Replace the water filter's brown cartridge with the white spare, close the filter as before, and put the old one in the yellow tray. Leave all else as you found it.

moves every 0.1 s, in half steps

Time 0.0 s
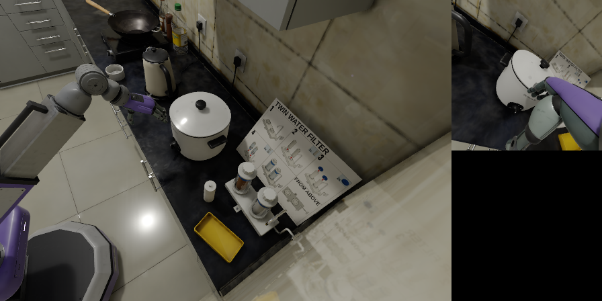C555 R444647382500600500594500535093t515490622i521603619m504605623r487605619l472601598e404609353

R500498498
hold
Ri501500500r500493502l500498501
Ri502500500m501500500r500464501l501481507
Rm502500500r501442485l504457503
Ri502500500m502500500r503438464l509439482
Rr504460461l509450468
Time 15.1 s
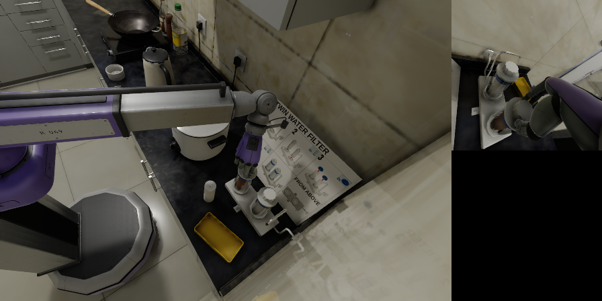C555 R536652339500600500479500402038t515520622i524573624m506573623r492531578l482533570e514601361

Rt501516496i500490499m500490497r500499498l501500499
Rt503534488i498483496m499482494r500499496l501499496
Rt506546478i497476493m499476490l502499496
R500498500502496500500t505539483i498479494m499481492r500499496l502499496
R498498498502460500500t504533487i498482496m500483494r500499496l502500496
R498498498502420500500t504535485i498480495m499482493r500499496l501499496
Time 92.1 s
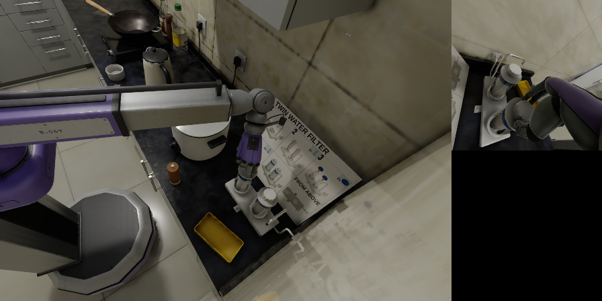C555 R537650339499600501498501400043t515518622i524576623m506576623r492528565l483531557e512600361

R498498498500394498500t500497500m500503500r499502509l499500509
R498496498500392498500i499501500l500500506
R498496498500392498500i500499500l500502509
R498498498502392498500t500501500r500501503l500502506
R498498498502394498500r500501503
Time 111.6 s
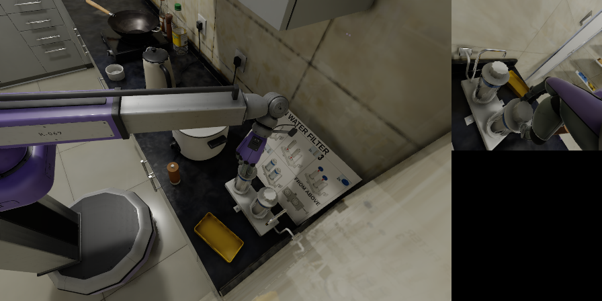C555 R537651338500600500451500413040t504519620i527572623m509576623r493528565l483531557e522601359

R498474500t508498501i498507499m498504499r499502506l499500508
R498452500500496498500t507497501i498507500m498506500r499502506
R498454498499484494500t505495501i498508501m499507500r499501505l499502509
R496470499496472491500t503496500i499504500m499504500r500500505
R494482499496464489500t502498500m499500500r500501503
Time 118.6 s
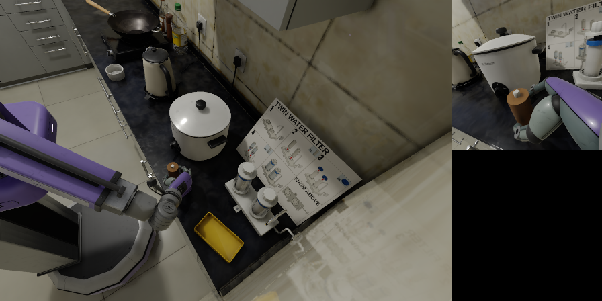C555 R470682345456564562581500558046t515516622i524576623m506578623r492531578l482532571e449642301

Rt500502500i500496500m500495500
Rm500495500
Rt500502500i500501500m500495500
Rt500503500m500495500
Rt500504500m500499500
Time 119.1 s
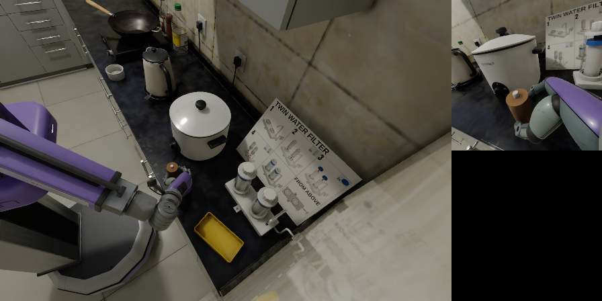C555 R470682345456564562581500558040t515518622i524575623m506572623r492531578l482532571e449642301

Rt501500500m500499499
Rt501508499i499496500m500495498r500500499l501500499
Rt501515497i499492500m500489497r500499496l501499497
R500496500t501521494i499489499m499487496l502499496
R500482500r500499496l502499496
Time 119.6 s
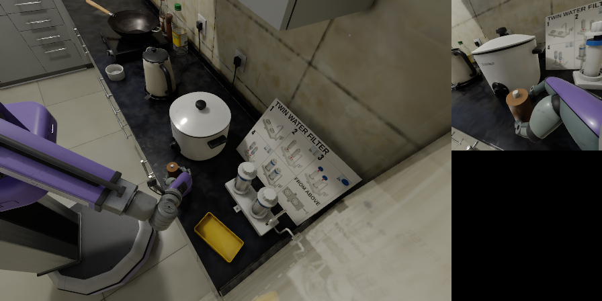C555 R470681345456564562581500558036t515521622i523572623m506572623r492530575l483531567e449642301

R500464498498500498500t502522494i499490498m499486496r500499496l502500496
R506444491489498494500r500499496l501499496
R515432483479496486500m500486496r500499496l501499496
R526438475474494480500r500499496l501499496
R531454470471492477500m500487496r500499496
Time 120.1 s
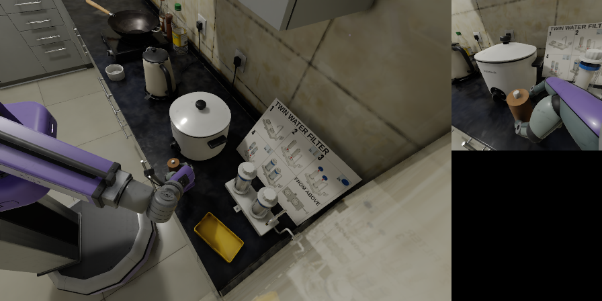C555 R474668340461577551580500561036t515520622i523571623m506571623r492529570l484530561e449627302

R538470464471492477500r500499496l501500498
R540482462469494475500t501523494r500499496l500501498
R541492460469494475500
R543498459471492475500
R543504457471492475500r500500497l500501499
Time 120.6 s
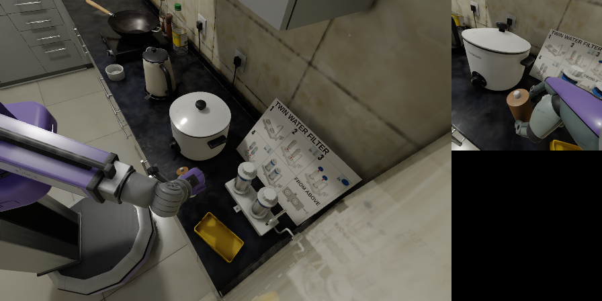C555 R485666330478594526575500566036t515521622i523571623m506571623r492528566l483530558e453617302

R541506458471494473500
R539508456471494473500
R539510456471494473500
R537512457471492473500
R533512457471492473500
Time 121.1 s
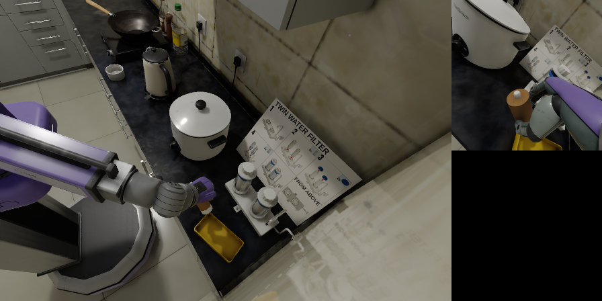C555 R496669318500600500571500570036t515521622i523571623m506571623r492528565l483531557e455615301

R533514457470494471500r499501498
R531516458472494471500
R531518458472494471500
R529520458472494471500
R528522456472492471500
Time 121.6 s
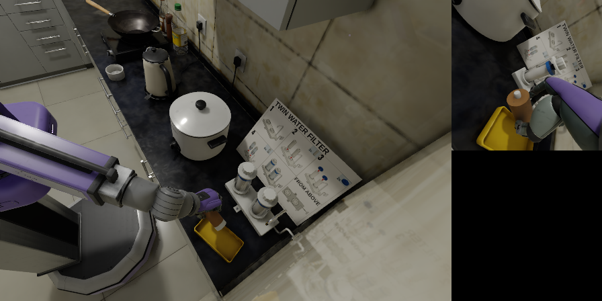C555 R506674306525594477567500574036t515521622i523571623m506571623r492528564l483531556e454620301

R530524454474492470500
R530524454474494470500
R530524456474494470500
R524518463479494475500
R517514470484496481500
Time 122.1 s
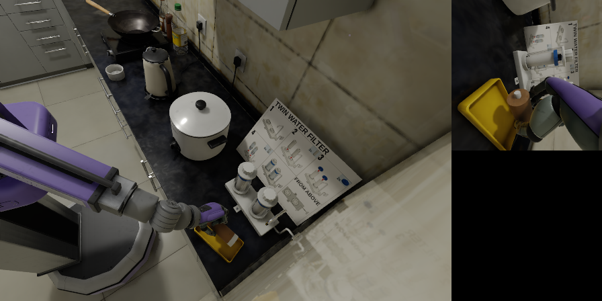C555 R514679295547579462562500578036t515521622i523571623m506571623r492528564l483531556e452629297

R509506482
R503502493497500494500
hold
hold
hold
hold
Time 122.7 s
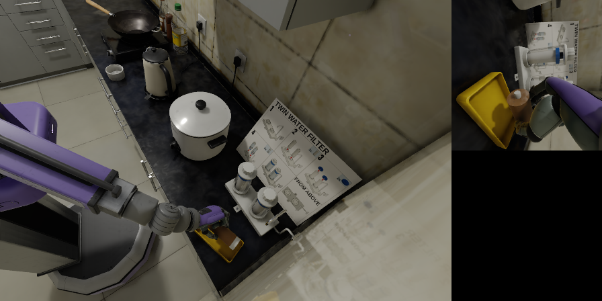C555 R515680293550577460562500578036t515521622i523571623m506571623r492528564l483531556e452631297

R493520497498502498500
R491540496495504495500
R491550498495504495500
R496544501
R498534500
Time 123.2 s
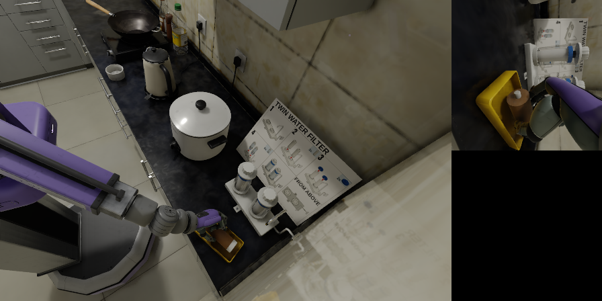C555 R514689292552574457564500577036t515521622i523571623m506571623r492528564l483531556e450639298

R498524500
R498512500
hold
Rt500522493
hold
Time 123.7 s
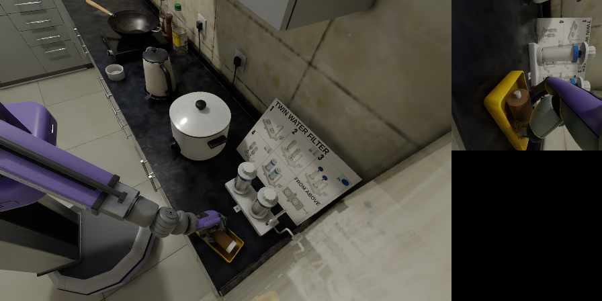C555 R514692292552574457564500577036t515521622i523571623m506571623r492528564l483531556e450642298

hold
Rt500512497i500495499m500493498r500500499
R500496500t501500500i500501500m500499500r500500499l500500499
Rt500499500m500501500r499500500l499500500
Rr499500500l500500501
Rt499500500i500501500m500501500r500500501l500500501
